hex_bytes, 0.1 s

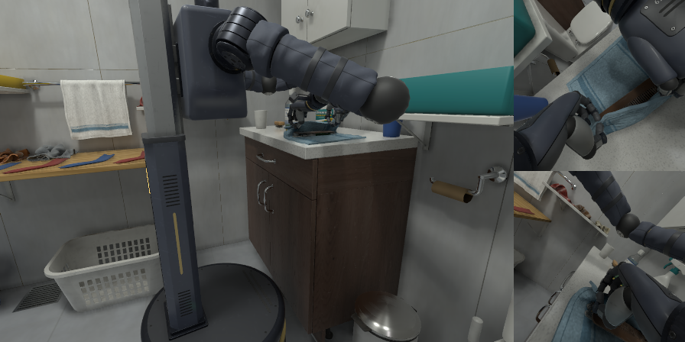R 139 97 1011, -17 89 42, -33 -46 82, 0, tips 18 41 105, 19 55 107, 6 45 63, -10 43 56, -22 42 51. L 298 96 1056, -18 87 45, -33 -48 81, 0, tips 18 -38 107, 19 -55 106, 7 -45 63, -10 -43 56, -22 -42 51. Base. Camera 1000, -1 26 97, 100 3 0

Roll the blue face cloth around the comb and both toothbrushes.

7F87D98027BF7F77FDFFA8008008008037F48008008008008008008008008008008037CA8057BE806804FFF800800800800800800800800800800800800800800800800800800
